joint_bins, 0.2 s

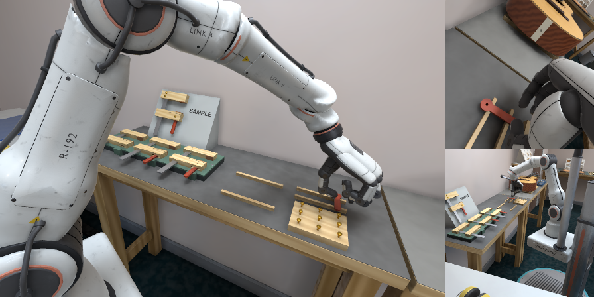R joints 12 21 94 -56 59 63, 667 -233 37, 0 1 -100, 36 -93 -1, 11, tips 25 44 155, 25 90 156, 9 62 105, -14 57 94, -30 56 84. Torso joints 388. Base. Camera 95 -330 392, 65 63 -42, 72 -69 6

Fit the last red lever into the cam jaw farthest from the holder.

128 128 128 128 128 128 21 128 128 128 128 128 128 128 128 128 128 128 128 128 128 128 128 128 128 128
